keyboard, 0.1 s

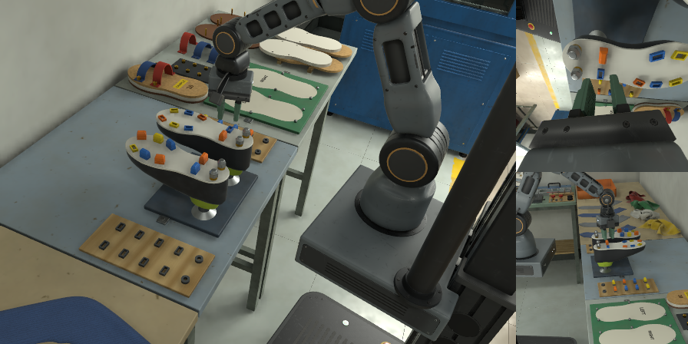R -4 626 938, 1 100 -1, -100 1 9, 26. Base. Camera 830, 7 65 76, 99 -10 0

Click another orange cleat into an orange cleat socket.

> d6 w15 q11
